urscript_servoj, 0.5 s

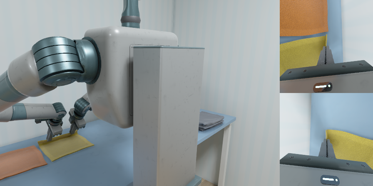R joints 82 16 -124 98 32 -63 21, 682 -66 47, 60 -1 -80, -80 0 -60, 2. L joints 64 24 -98 98 24 -73 0, 683 76 47, 61 0 -80, 80 0 61, 2. Torso joints 814. Base. Camera -443 455 563, 69 -69 -22, -71 -71 1
servoj([1.4315, 0.2877, -2.1665, 1.7050, 0.5635, -1.0951, 0.3698]) # right
rq_move(250) # right
servoj([1.1185, 0.4267, -1.7038, 1.7191, 0.4250, -1.2671, -0.0053]) # left
rq_move(250) # left
set_torso([0.814])
set_base([0.000, 0.000, 0.0000])

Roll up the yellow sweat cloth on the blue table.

servoj([1.2601, 0.2899, -2.1865, 1.7685, 0.1042, -1.3608, 0.5677]) # right
rq_move(255) # right
servoj([0.9807, 0.4330, -1.7780, 1.7810, -0.0490, -1.3514, 0.1959]) # left
rq_move(255) # left
